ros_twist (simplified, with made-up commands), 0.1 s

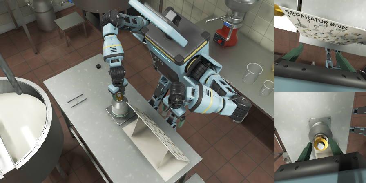R 457 -5 186, 0 0 -100, -99 -12 0, 56. L 380 360 333, 0 0 -100, 0 -100 0, 110. Base. Camera 933 771 1411, -38 -47 -79, -79 61 1

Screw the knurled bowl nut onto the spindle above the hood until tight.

right_twist: {linear: {x: 0.000, y: 0.000, z: 0.000}, angular: {x: 0.00, y: 0.00, z: 0.82}}
right_gripper: {position: 0.056}
left_twist: {linear: {x: 0.000, y: 0.000, z: 0.000}, angular: {x: 0.00, y: 0.00, z: 0.00}}
left_gripper: {position: 0.110}
cmd_vel: {linear: {x: 0.000, y: 0.000}, angular: {z: 0.00}}
